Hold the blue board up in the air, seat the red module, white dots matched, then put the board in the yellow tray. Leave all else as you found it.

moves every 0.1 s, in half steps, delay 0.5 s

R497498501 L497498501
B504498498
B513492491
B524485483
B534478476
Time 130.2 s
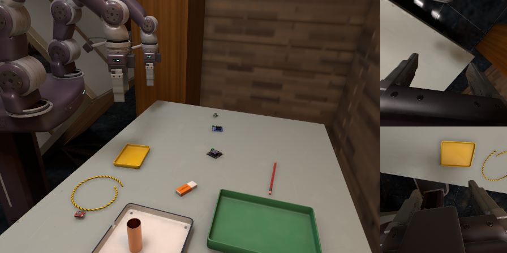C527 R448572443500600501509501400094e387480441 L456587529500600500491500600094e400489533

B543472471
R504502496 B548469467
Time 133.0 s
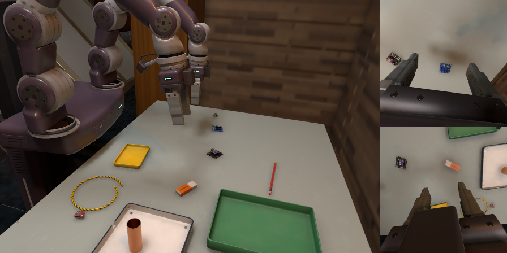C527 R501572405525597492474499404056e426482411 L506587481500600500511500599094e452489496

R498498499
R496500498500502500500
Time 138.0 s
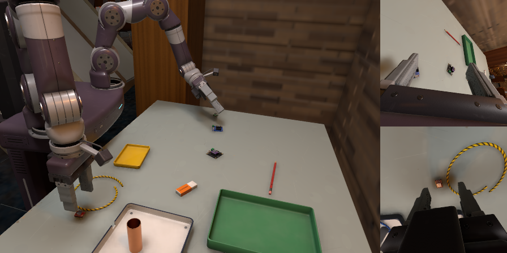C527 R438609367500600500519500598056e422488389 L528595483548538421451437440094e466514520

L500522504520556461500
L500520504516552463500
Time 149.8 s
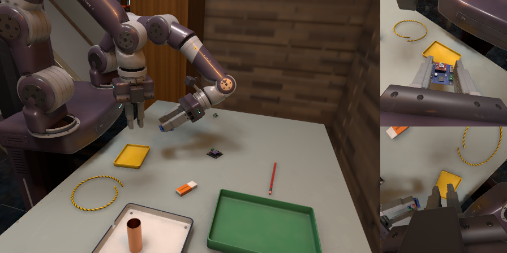C527 R461581404499600504409501459015e408479411 L474595434415550481478500598041e474528471

R497498501
hold
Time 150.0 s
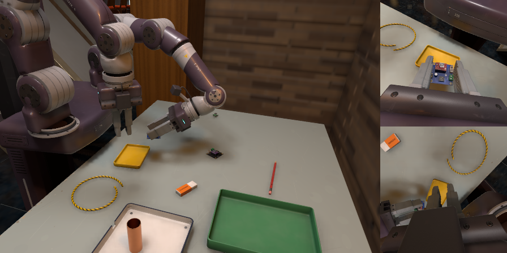C527 R456581395499600505409501459015e406479412 L464600430414551497497501600041e470531464

hold
L498498499500502500500
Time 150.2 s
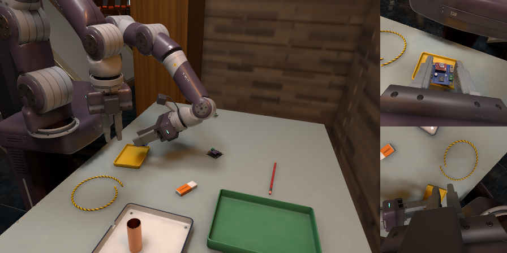C527 R453581390499600504409501459015e406479412 L456605428414550511513500599041e467533459

R499498502 L492508503497502501500
L479526505496502500500
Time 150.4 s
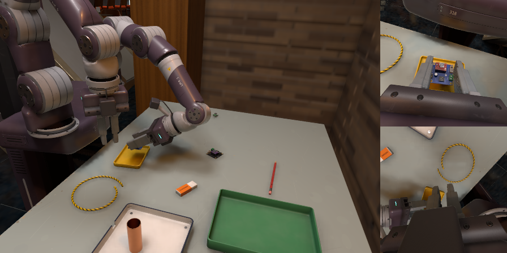C527 R453582389499600503409500459015e406479412 L456605428414550511514500599041e467533459

L477534506496502500500
L484530505496502498500
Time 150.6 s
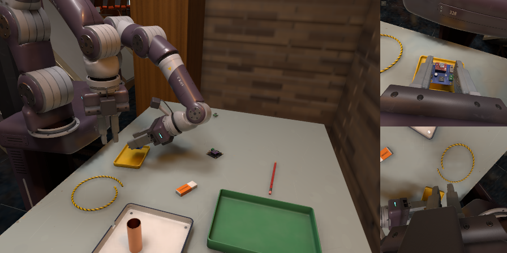C527 R453582389498600503409500459015e406479412 L456605428414550511513501599041e467533459

L494526504
L499522502
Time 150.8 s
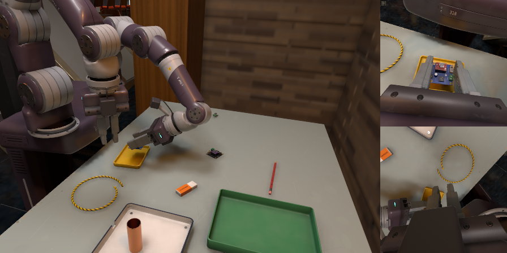C527 R453582389498600503409500459015e406479412 L456605428414550512514501599041e467534458

L499516502
L499512502
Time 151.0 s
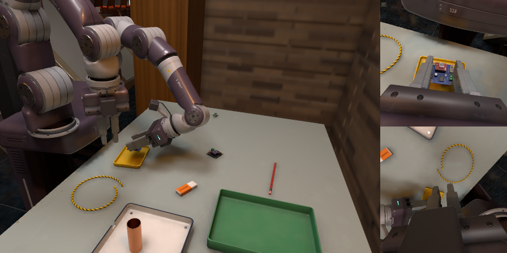C527 R453582389498600503409500459015e406479412 L453609428414550512515502599041e466535458

L499506502
L499502502
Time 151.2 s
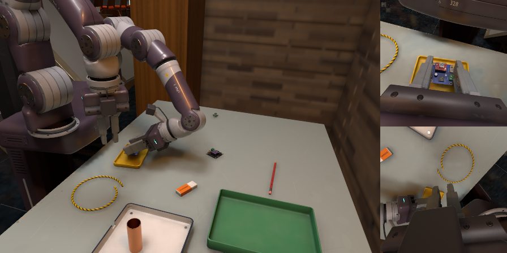C527 R453582389498600503409500459015e406479412 L452612429415551512516503599041e466537457

hold
hold
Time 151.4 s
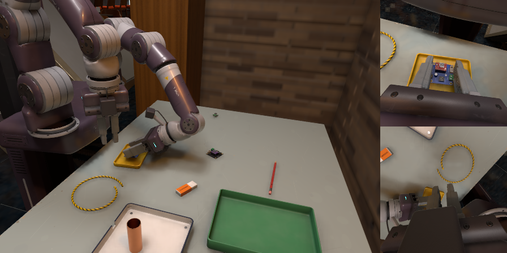C527 R453582389498600503409500459015e406479412 L452614429415551512516503599041e466538457

L499500502500500500510
L499500502500500500507
